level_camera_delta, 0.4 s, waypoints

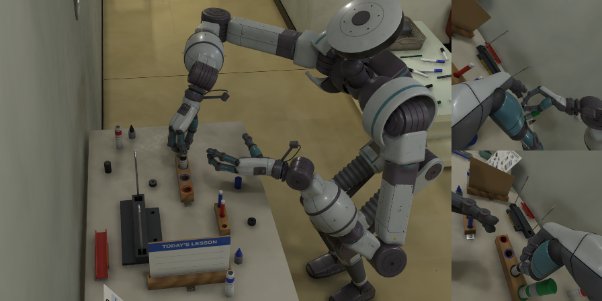R -94 1260 1601, -1 100 0, -63 -1 -78, 3, tips 21 44 153, 33 66 154, 9 69 155. L 58 1215 1559, -60 -3 80, 80 -7 60, 119, tips 22 14 152, 34 -130 153, 9 -130 154. Base. Camera 1384, 2 62 78, 100 -4 0

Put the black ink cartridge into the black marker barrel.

R500499500500500500497t500501500i500500500m500498500 L496495500492505501491t500490501i500509501m500506500 B500500500
